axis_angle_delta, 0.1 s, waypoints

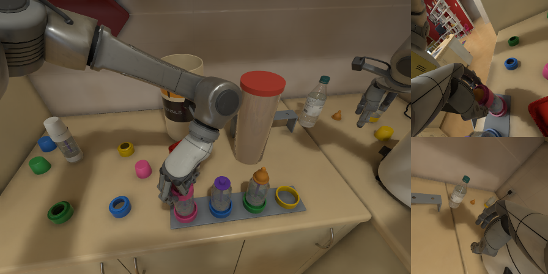R 513 -497 223, 0 0 -100, 70 -71 0, 45, tips 14 20 134, 26 81 136, 7 82 135, -11 44 71. L 419 4 131, 0 -2 -100, 63 -78 1, 47, tips 13 -19 134, 26 -82 135, 6 -82 134, -11 -46 60. Base. Head -8 42. Camera 136 -16 546, 73 -10 -67, -14 -99 0

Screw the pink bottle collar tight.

right position: 0.1 0.1 0.0; rotation: -0.13 -0.20 -0.97 0.8; gripper: 4.6; thumb: 0.0 0.0 0.0; index: 0.0 0.0 0.0; middle: 0.0 -0.1 0.0; ring: 0.0 0.0 -0.2
left position: 0.1 0.1 -0.7; rotation: 0.03 -0.02 -1.00 39.7; gripper: 3.3; thumb: 0.3 -3.5 -1.0; index: -0.2 1.8 -0.4; middle: 0.0 1.6 -0.5; ring: 0.0 0.1 0.1
base: 0.0 0.0 0.0
head: 0.1 -0.1
